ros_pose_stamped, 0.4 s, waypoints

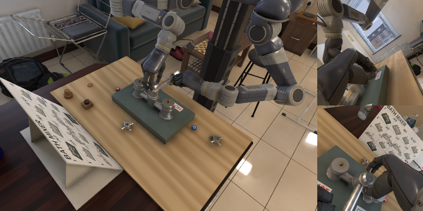R 468 0 174, 2 1 -100, 99 10 2, 43, tips 12 18 124, 25 75 126, 6 77 126, -10 41 58, -22 41 52. L 345 28 125, 13 -70 -70, -12 69 -71, 0, tips 16 -42 124, 24 -52 125, 6 -50 125, -10 -41 61, -22 -40 55. Base. Camera 938 414 713, -53 -43 -73, -69 72 7
right_pose: {position: {x: 0.4678, y: 0.0002, z: 0.1737}, orientation: {x: 0.670, y: 0.742, z: 0.008, w: 0.004}}
right_gripper: {position: 0.0431}
right_thumb: {thumb_x: 0.0116, thumb_y: 0.0177, thumb_z: 0.1241}
right_index: {index_x: 0.0248, index_y: 0.0749, index_z: 0.1256}
right_middle: {middle_x: 0.0057, middle_y: 0.0768, middle_z: 0.1258}
right_ring: {ring_x: -0.0097, ring_y: 0.0407, ring_z: 0.0580}
right_little: {little_x: -0.0216, little_y: 0.0406, little_z: 0.0524}
left_pose: {position: {x: 0.3450, y: 0.0277, z: 0.1251}, orientation: {x: -0.079, y: 0.920, z: -0.383, w: 0.037}}
left_gripper: {position: 0.0000}
left_thumb: {thumb_x: 0.0156, thumb_y: -0.0419, thumb_z: 0.1243}
left_index: {index_x: 0.0236, index_y: -0.0518, index_z: 0.1249}
left_middle: {middle_x: 0.0063, middle_y: -0.0497, middle_z: 0.1249}
left_ring: {ring_x: -0.0098, ring_y: -0.0412, ring_z: 0.0607}
left_little: {little_x: -0.0215, little_y: -0.0403, little_z: 0.0551}
base: {forward: 0.0000, left: 0.0000, turn_left: 0.000}

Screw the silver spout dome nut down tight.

right_pose: {position: {x: 0.4667, y: 0.0005, z: 0.1736}, orientation: {x: 0.666, y: 0.746, z: 0.008, w: 0.003}}
right_gripper: {position: 0.0419}
right_thumb: {thumb_x: 0.0146, thumb_y: 0.0187, thumb_z: 0.1251}
right_index: {index_x: 0.0242, index_y: 0.0753, index_z: 0.1256}
right_middle: {middle_x: 0.0067, middle_y: 0.0749, middle_z: 0.1258}
right_ring: {ring_x: -0.0097, ring_y: 0.0403, ring_z: 0.0659}
right_little: {little_x: -0.0219, little_y: 0.0396, little_z: 0.0575}
left_pose: {position: {x: 0.3452, y: 0.0274, z: 0.1253}, orientation: {x: -0.079, y: 0.920, z: -0.383, w: 0.037}}
left_gripper: {position: 0.0005}
left_thumb: {thumb_x: 0.0154, thumb_y: -0.0463, thumb_z: 0.1230}
left_index: {index_x: 0.0224, index_y: -0.0498, index_z: 0.1245}
left_middle: {middle_x: 0.0061, middle_y: -0.0479, middle_z: 0.1240}
left_ring: {ring_x: -0.0099, ring_y: -0.0407, ring_z: 0.0612}
left_little: {little_x: -0.0213, little_y: -0.0403, little_z: 0.0551}
base: {forward: -0.0001, left: 0.0001, turn_left: 0.001}
